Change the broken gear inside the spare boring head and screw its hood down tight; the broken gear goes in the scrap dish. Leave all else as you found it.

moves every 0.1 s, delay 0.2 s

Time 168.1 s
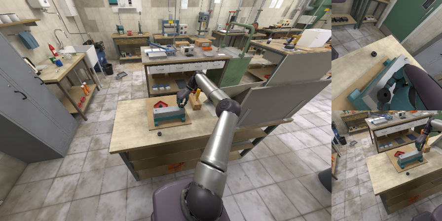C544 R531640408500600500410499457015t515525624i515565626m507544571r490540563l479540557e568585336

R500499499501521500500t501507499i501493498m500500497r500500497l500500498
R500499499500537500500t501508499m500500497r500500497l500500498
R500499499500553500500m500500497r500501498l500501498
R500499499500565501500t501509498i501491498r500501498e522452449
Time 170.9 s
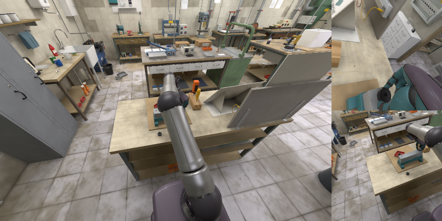C544 R533641408500600501583501444015t515525624i515565625m507545563r490543556l478542551e504571333

R500498499500489501500t499497500i500503500
R500496499500478501500t500495500i500504500
R501495499500462500500t500493500i500507500m500499504r500499502l500499501
R501494499500446500500t500497500m500498507r500498506l501498505
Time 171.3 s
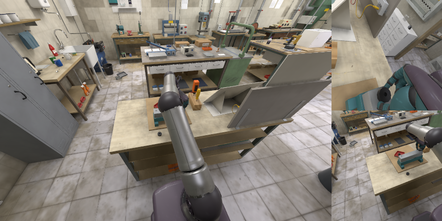C544 R532641408500600500583501444019t515523624i515568626m507545563r490543556l478542551e505573334

R501494499500434499500m500498508r500499505l500499504e503449451
R500494499501428499500i500501500m499500506r500499503l500499503
R500495499501425499500m499501505r500500502l501498503
R499496499501425500500r500500502l501498503
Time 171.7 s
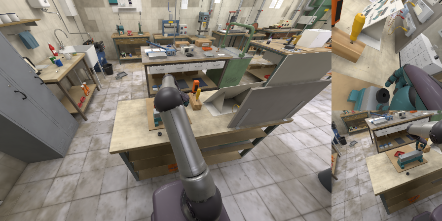C544 R533639408499600500600501499025t515519624i515575626m507543570r490541561l478540555e503561323

R499497499501427500500m500500502r500500502
R499498499501431500500r500500502l500500502
R499498499502436500500r500500502
R500497499502443500500r500500502
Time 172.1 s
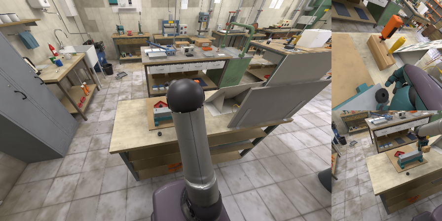C544 R532638408499600499569502573025t515519624i515575626m506543574r490541563l479538558e513546309

R501497499502449500500l500501501
R501497500502453500500r500499501
R501498500502453501500
R501498500501452501500
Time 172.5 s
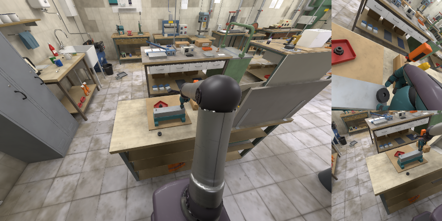C544 R532638408500600498512501599025t515519624i515575626m506543574r490541565l478539559e532541305

R502498500501449502500e584529510
R501497500501442502500
R501497500501435502500
R502498500501429502500
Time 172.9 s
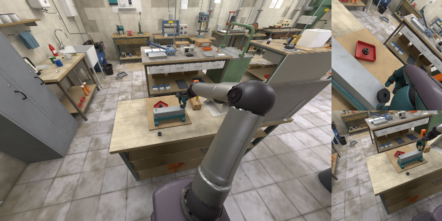C544 R531639408501600499459502591025t515519624i515575626m506543574r490540566l478539560e555546306

R503500499501426502500
R503502499501425502500
R502504498500427502500
R501505498499437502500
